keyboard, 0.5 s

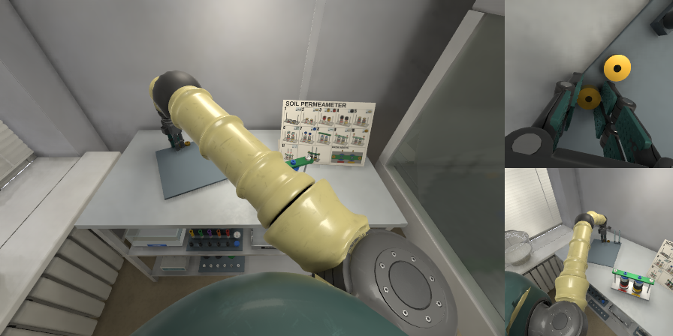R -396 669 835, -1 100 0, 78 1 -63, 27. Head -39 45. Camera 706, 0 71 70, 100 0 0

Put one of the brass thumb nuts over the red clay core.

> d1 r9 s1 x27
